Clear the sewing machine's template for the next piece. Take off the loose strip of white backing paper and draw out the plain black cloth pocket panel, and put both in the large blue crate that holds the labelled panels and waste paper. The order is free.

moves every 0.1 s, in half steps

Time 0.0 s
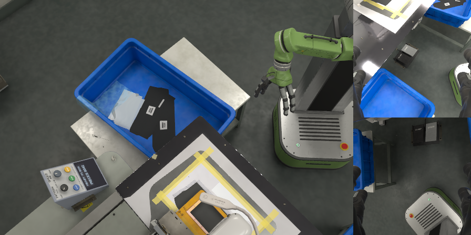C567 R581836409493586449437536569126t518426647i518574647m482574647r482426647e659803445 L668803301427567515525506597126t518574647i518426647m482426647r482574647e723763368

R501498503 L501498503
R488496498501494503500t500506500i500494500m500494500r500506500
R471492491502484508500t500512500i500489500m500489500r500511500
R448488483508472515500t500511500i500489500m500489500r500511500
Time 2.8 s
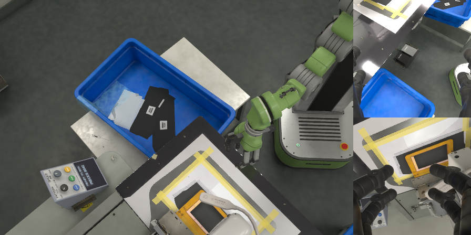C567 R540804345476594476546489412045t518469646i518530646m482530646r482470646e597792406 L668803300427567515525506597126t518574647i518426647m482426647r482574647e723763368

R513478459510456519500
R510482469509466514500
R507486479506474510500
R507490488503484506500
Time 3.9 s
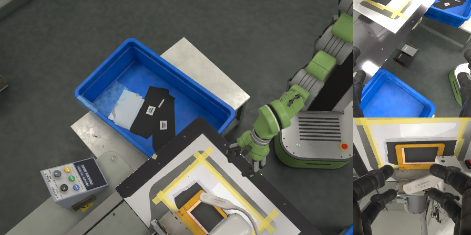C567 R541801338472593475567500426045t518469646i518530646m482530646r482470646e597790400 L668803300427567515525506597126t518574647i518426647m482426647r482574647e723762368

hold
hold
R503500504 L503500504
R503506504e501508498 L503508504e499510497
R503518504e501520498 L503520504e500522496
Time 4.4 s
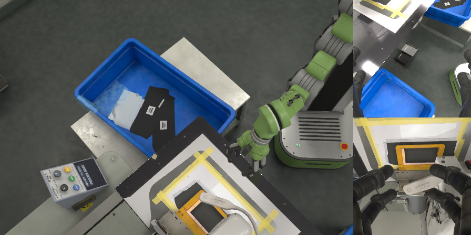C567 R541802338472593475567500426045t518469646i518530646m482530646r482470646e598791401 L668805301427567515525506597126t518574647i518426647m482426647r482574647e723763368

R504532502e501530498 L503532504e500530496
R504542502e503538499 L502540501e500534496
R504542502e503540499 L503544504e499538497
R502536501e501538498 L503540504e499538497
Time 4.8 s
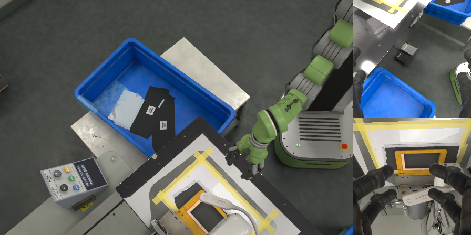C567 R542811338472593475567500425045t518469646i518530646m482530646r482470646e598799401 L668814301427567515525506597126t518574647i518426647m482426647r482574647e723771368

R502530501e499534497 L503532504e499534497
R503530504e499534497 L503530504e500532496
R503532504e501534498 L503532504e500532496
R503534504e501534498 L503534504e500532496
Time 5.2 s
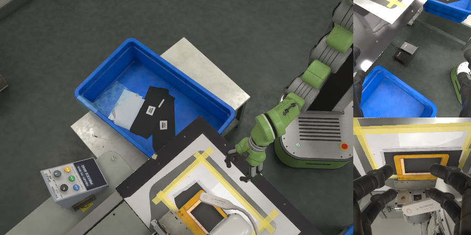C567 R541819338472593475567500425045t518469646i518530646m482530646r482470646e598806401 L668821301427567515525506597126t518574647i518426647m482426647r482574647e723779368

R504530502e499532497 L504530502e500530496
R504530502e500534496 L503530504e500532496
R502532501e499536497 L503534504e499534497
R501534503e499536497 L503536504e499536497
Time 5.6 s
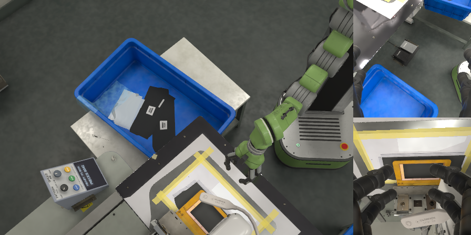C567 R541826338472593475567500426045t518469646i518530646m482530646r482470646e598814401 L668829301427567515525506597126t518574647i518426647m482426647r482574647e723786369

R503532504e499534497 L501532503e500534496
R504532502e501534498 L501532503e500534496
R504530502e501534498 L503532504e500532496
R503530504e499534497 L503532504e500532496
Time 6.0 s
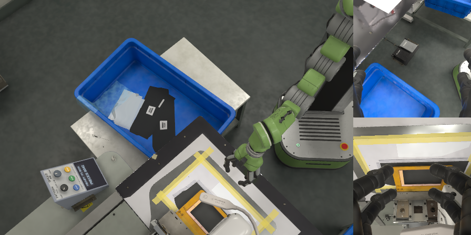C567 R542833338472593475567500426045t518469646i518530646m482530646r482470646e598821401 L668836301427567515525506597126t518574647i518426647m482426647r482574647e723794368

R503532504e499534497 L504532502e500532496
R502532501e499534497 L504532502e500532496
R502532501e499534497 L503534504e499534497
R502534501e501534498 L503536504e499534497
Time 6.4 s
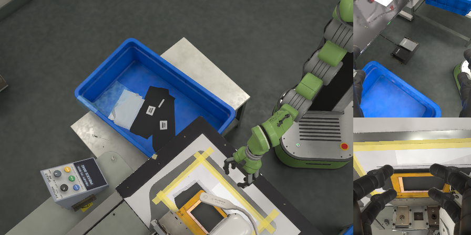C567 R541841338472593475567500426045t518469646i518530646m482530646r482470646e598829401 L668844301427567515525506597126t518574647i518426647m482426647r482574647e723801368

R503532504e501534498 L501532503e499532497
R503524504e500530496 L501524503e499528497
R504514502e497522494 L503514504e500524496
R502502501 Le499510497
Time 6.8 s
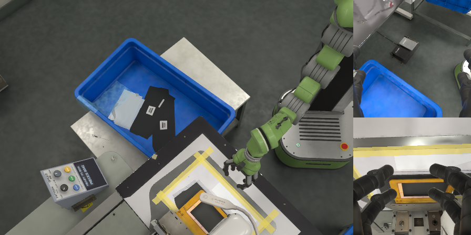C567 R542846338472593475567500426045t518469646i518530646m482530646r482470646e598835401 L668848301427567515525506597126t518574647i518426647m482426647r482574647e723807368

Re499502497 Le500500496
hold
hold
hold
R494510494505500496500
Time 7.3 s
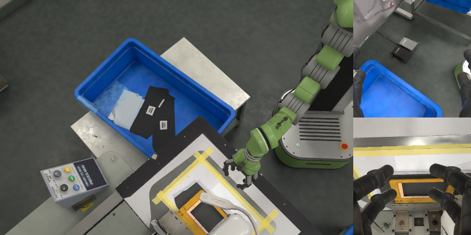C567 R541845338472593475567500426045t518469646i518530646m482530646r482470646e597835401 L668848301427567515525506597126t518574647i518426647m482426647r482574647e723808368

R485524485509500491500
R473538474512500486500
R465548468516500484500 L501500503
R461554463518500480500
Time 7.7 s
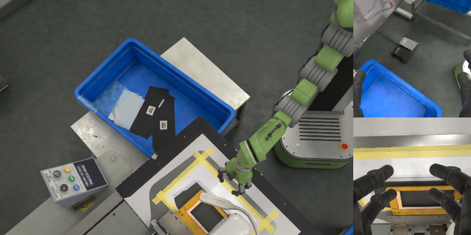C567 R536854333482597484567500426045t518469646i518530646m482530646r482470646e592829395 L668848301427567515525506597126t518574647i518426647m482426647r482574647e723808368

R463556464518500480500
R471552470512500486500
R479544480506500494500
R488534489501500498500
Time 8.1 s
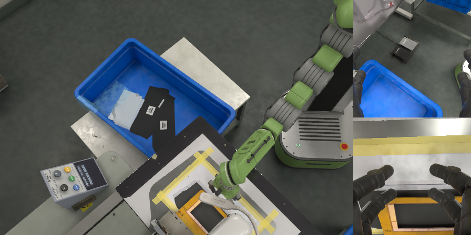C567 R529866326494600495567500426045t518469646i518530646m482530646r482470646e584817387 L668849301427567515525506597126t518574647i518426647m482426647r482574647e723808369

R493522496
R498512499
hold
R504498502
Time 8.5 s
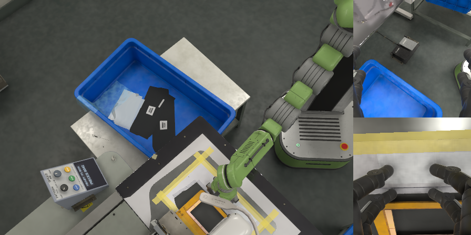C567 R528869325494600494567500426045t518469646i518530646m482530646r482470646e583816387 L668848301427567515525506597126t518574647i518426647m482426647r482574647e723808369

hold
hold
R503500504
R503502504
R503504504
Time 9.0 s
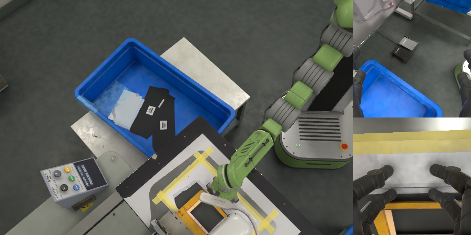C567 R528869325493600494567500426045t518469646i518530646m482530646r482470646e583817387 L668848301427567515525506597126t518574647i518426647m482426647r482574647e723808369

hold
R503506504
hold
hold
Rt500505500i500496500m500495500r500505500
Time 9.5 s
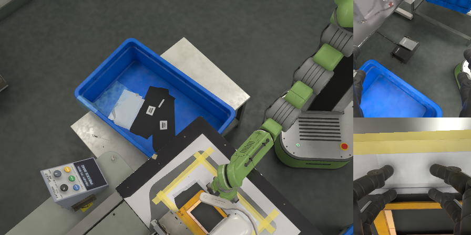C567 R528869325494600494567500426045t518470646i518530646m482530646r482470646e583816387 L668848301427567515525506597126t518574647i518426647m482426647r482574647e723808368

R503504504
Rm500495500r500505500
Rt500504500i500496500m500495500r500505500
Rt500504500m500495500r500505500
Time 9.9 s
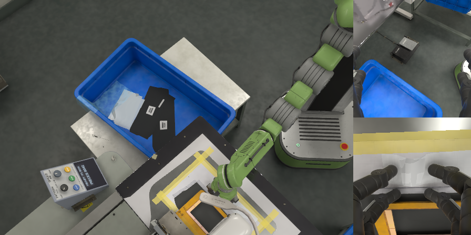C567 R528869325493600494567500426037t518475646i518528646m482524646r482476646e583816387 L668848301427567515525506597126t518574647i518426647m482426647r482574647e723808368

Rt500504500i500496500m500495500r500505500
Rt500504500m500495500r500505500
Rt500504500i500496500m500495500r500505500
Rt500504500m500495500r500505500
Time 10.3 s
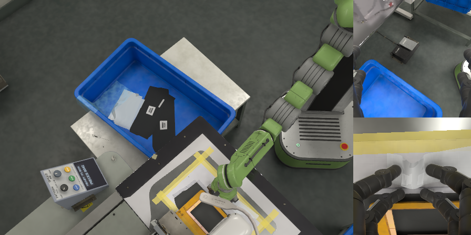C567 R528869326493600494567500426029t518480646i518525646m482518646r482482646e583816387 L668848301427567515525506597126t518574647i518426647m482426647r482574647e723808368

Rt500504500i500496500m500495500r500505500
Rt500504500m500495500r500505500
Rt500504501i500497501m500495500r500505500
Rt500504501i500497501m500495500r500505500
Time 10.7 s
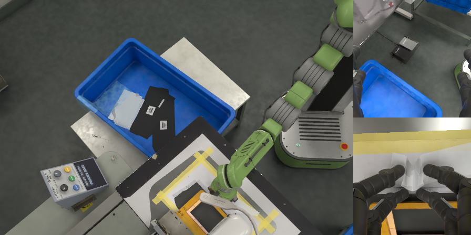C567 R528869326493600494567500426021t518484647i518522646m482512647r482488647e583816387 L668848301427567515525506597126t518574647i518426647m482426647r482574647e723808368

Rt500504500i500496500m500495500r500505500
Rt500505500i500495500m500495500r500505500
Rt500505500i500495500m500495500r500505500
Rt500505500i500496500m500495500r500505500
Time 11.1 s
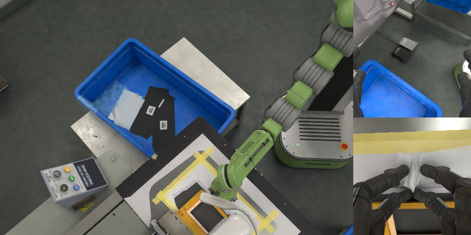C567 R528869326493600494567500426011t518490647i518517646m482507647r482493647e583816387 L668848301427567515525506597126t518574647i518426647m482426647r482574647e723808368

Rt500505500i500495500m500494500r500506500
R504504502t500505500m500493499r500507499
Rt500504500i500496500
Rt500504500i500496500
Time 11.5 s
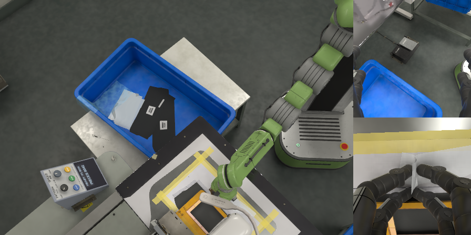C567 R528869325493600494567500426001t518496646i518513646m482506648r482494648e583816387 L668848301427567515525506597126t518574647i518426647m482426647r482574647e723808368

Rt500504500i500496500
Ri500495500
hold
Rt500507497i500491496m500487494r500513494
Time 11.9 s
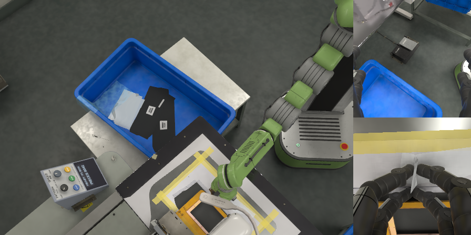C567 R528869325493600494567500426000t518497647i518512647m482506649r482494649e583816387 L668848301427567515525506597126t518574647i518426647m482426647r482574647e723808368

Rt500520488i500472484m500468480r500532480
Rt500531478i500457469m500454463r500546463
Rt500534473i500453463m500451456r500549456
hold
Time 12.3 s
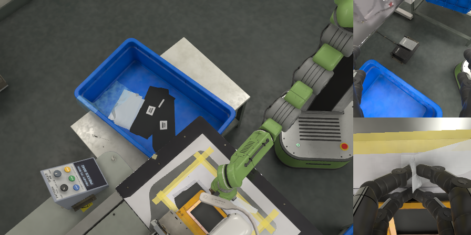C567 R528869326493600494567500426000t518498646i518512646m482505648r482496648e583816387 L668848301427567515525506597126t518574647i518426647m482426647r482574647e723808368

hold
Ri500454465
Rt501532475
hold
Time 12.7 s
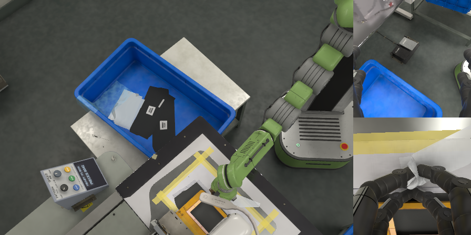C567 R528869325493600494567500426000t518499646i518512646m482504648r482496648e583816387 L668848301427567515525506597126t518574647i518426647m482426647r482574647e723808368

R503490504498500504500i500453464
R506478506496502507500
R507458513492504511500
R506440526486508517500
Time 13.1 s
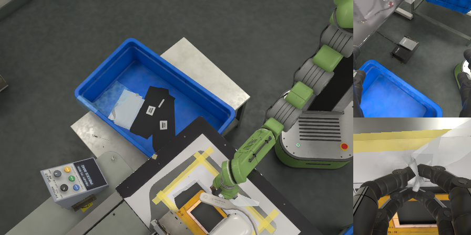C567 R528864327487599490565501424000t517499645i518512646m482505648r482496648e585821389 L668849300427567515525506597126t518574647i518426647m482426647r482574647e723808368

R501432539483510518500
R501432548483510518500
R498440546486508517500
R496452541490506515500
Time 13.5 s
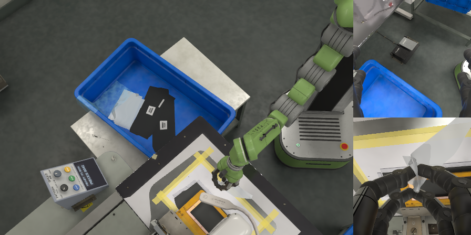C567 R528850336473594480560500420000t517500645i518513647m482505648r482496648e590830397 L668848301427567515525506597126t518574647i518426647m482426647r482574647e723808368

R498466529493504510500
hold
hold
hold
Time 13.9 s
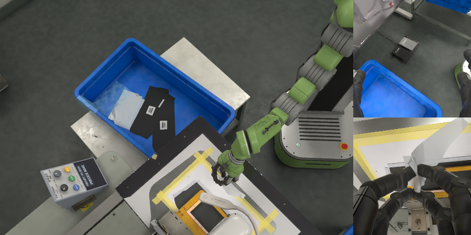C567 R527848338470593478559500419000t517500645i518513647m482505648r482496648e591832399 L668848301427567515525506597126t518574647i518426647m482426647r482574647e723808368

hold
hold
hold
hold
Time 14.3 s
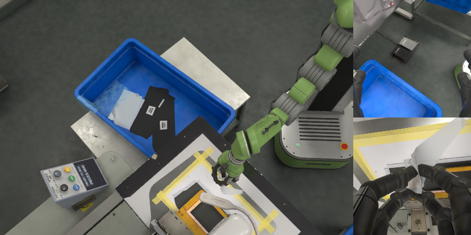C567 R527848338470593478559500419000t517500645i518513647m482504648r482496648e591831399 L668848301427567515525506597126t518574647i518426647m482426647r482574647e723808368

hold
Rt501531477
hold
hold
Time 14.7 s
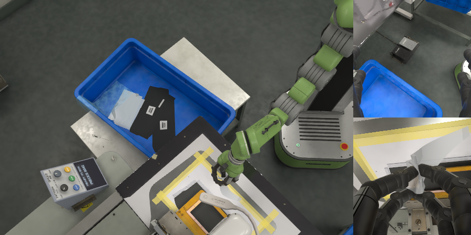C567 R527848338470593478559500419000t517501645i518513647m482504648r482496648e591831399 L668848301427567515525506597126t518574647i518426647m482426647r482574647e723808368

Rt502530477
hold
hold
hold
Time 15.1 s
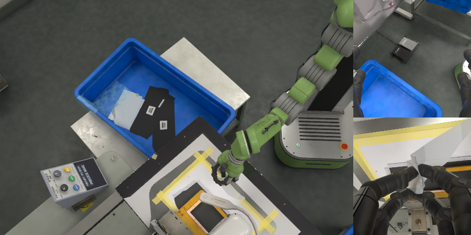C567 R527848338470593478559500419000t516501645i518513647m482504648r482496648e591831399 L668848301427567515525506597126t518574647i518426647m482426647r482574647e723808368

hold
hold
hold
R503496504
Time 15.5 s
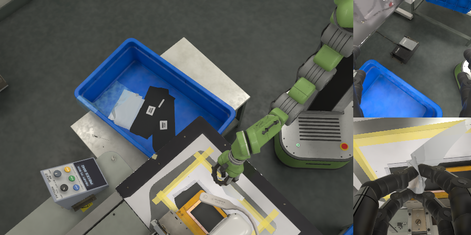C567 R527848338470593478559500419000t516501645i518513647m482504648r482496648e591831399 L668848301427567515525506597126t518574647i518426647m482426647r482574647e723808368

hold
hold
hold
hold
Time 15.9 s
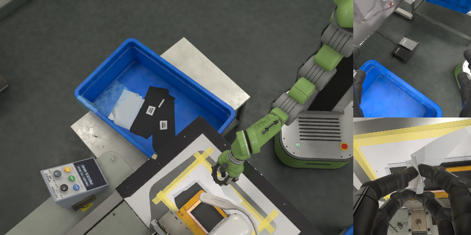C567 R527848338470593478559500419000t516501645i518513647m482504648r482496648e591831399 L668848301427567515525506597126t518574647i518426647m482426647r482574647e723808368

hold
hold
hold
hold
R491496520499504502500
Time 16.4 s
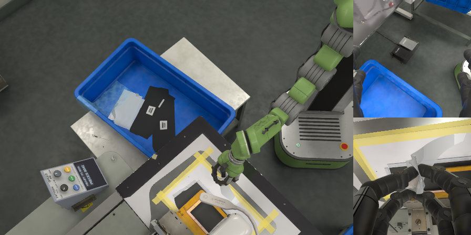C567 R527848338470593478559500419000t516501645i518513647m482504648r482496648e591831399 L668848301427567515525506597126t518574647i518426647m482426647r482574647e723808368

R480496541499508502500
R467496566501510503500
R458496582501512503500
R450494593500516504500
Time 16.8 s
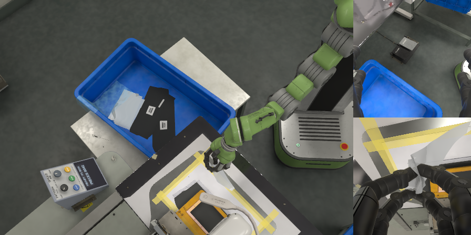C567 R519847353466592481552501415000t516501645i518513647m482504648r482496648e589833405 L668848301427567515525506597126t518574647i518426647m482426647r482574647e723808368

R449494595500516504500
R452496597500516504500
R453496600502516505500
R456498602503518504500
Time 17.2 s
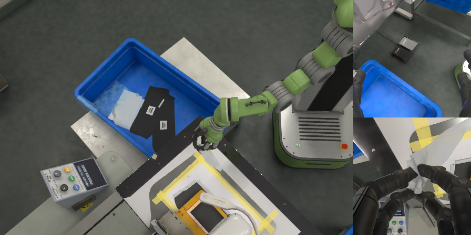C567 R509847371461591484543503410000t516501645i518513647m482504648r482496648e586836414 L668848301427567515525506597126t518574647i518426647m482426647r482574647e723808368

R461498602503518504500
R464500604503516504500
R468500605504516502500
R472504606504518502500
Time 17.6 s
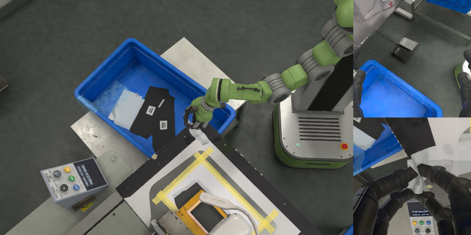C567 R500847396458590492530505405000t517501645i518513647m482504648r482496648e584837423 L668848301427567515525506597126t518574647i518426647m482426647r482574647e723808368

R477506606504518502500
R480510608504518502500
R485516608504516500500
R488536598503516499500
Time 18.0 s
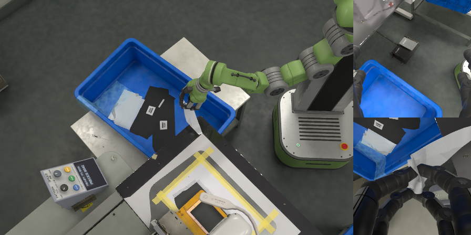C567 R496851418457590499518508402000t516501645i518513647m482504648r482496648e583839432 L668848301427567515525506597126t518574647i518426647m482426647r482574647e723808368

R488554589503516499500
R491576575500512500500
R495588559500510500500
R497598544500508500500
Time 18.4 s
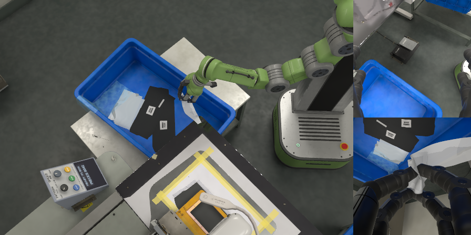C567 R494867433458591503510507401000t516501645i518513647m482504648r482496648e587845438 L668848301427567515525506597126t518574647i518426647m482426647r482574647e723808368

R499602531497506501500
R499606522497506501500
R500608516497504501500
R501608510497502501500
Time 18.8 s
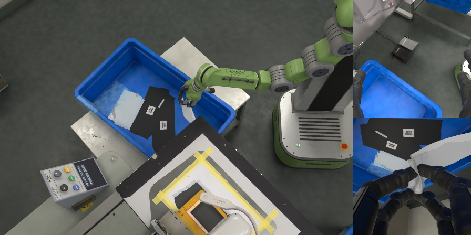C567 R493891437459591502506505400000t516501645i518513647m482504648r482496648e593851441 L668848301427567515525506597126t518574647i518426647m482426647r482574647e723808368

R503608504497502501500
R502608501497502501500
R503608499496502503500
R503608499495502502500
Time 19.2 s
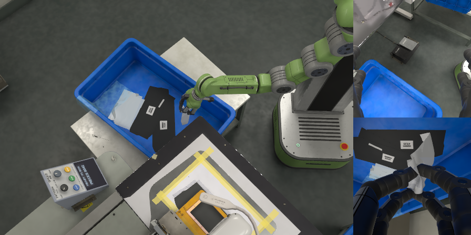C567 R493914438459591501505503400000t516501645i518513647m482504648r482496648e596854442 L668848301427567515525506597126t518574647i518426647m482426647r482574647e723808368

R503608499
R502596501497500501500
R503584499497500501500
R503564499
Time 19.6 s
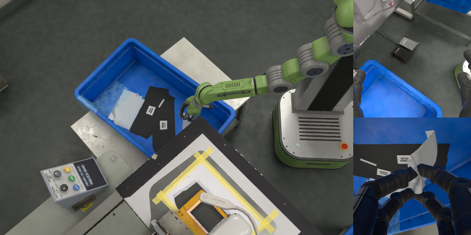C567 R493934438460592499504501400000t516501645i518513647m482504648r482496648e593854442 L668848301427567515525506597126t518574647i518426647m482426647r482574647e723808368

R503546499497500501500
R503524499
hold
hold
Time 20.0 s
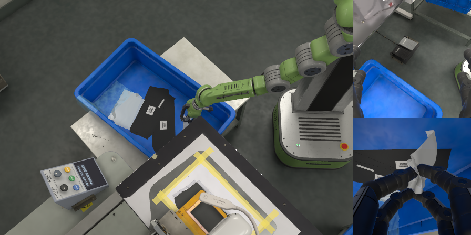C567 R493939438460592498504500400000t516501645i518513647m482504648r482496648e590853442 L668848301427567515525506597126t518574647i518426647m482426647r482574647e723808368

hold
R500498500
hold
R500502500e501504498 L502502501
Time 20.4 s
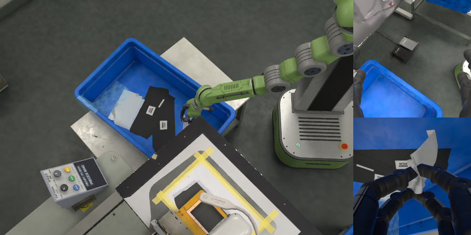C567 R493939438460592498504500400000t516501645i518513647m482504648r482496648e590852442 L668848301427567515525506597126t518574647i518426647m482426647r482574647e723808368

R502512501e501518498 L502514501e499514497
R502528501e501532498 L503528504e498530499
R502540501e500542500 L503542504e500542500
R502552501e496546498 L502552501e498550499
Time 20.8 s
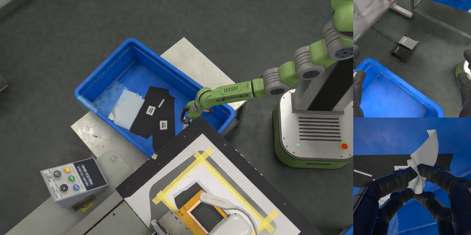C567 R493946438460592498504500400000t516501645i518513647m482504648r482496648e590858442 L668856301427567515525506597126t518574647i518426647m482426647r482574647e723813368

R502556501e494544499 L502556501e499552497
R502550501e496542500 L501550503e498548499
R501542503e498542499 L503544504e500544500
R501540503e500544500 L503542504e500542500
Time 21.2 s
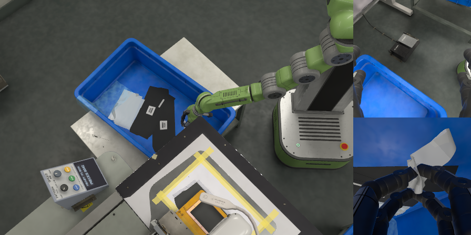C567 R493957438460592498504500400000t516501645i518513647m482504648r482496648e589868442 L668867301427567515525506597126t518574647i518426647m482426647r482574647e723824368

R502540501e500546500 L504542502e499544497
R502538501e503546499 L502536501e499542497
R500528500e505544498 L502526501e499534497
hold
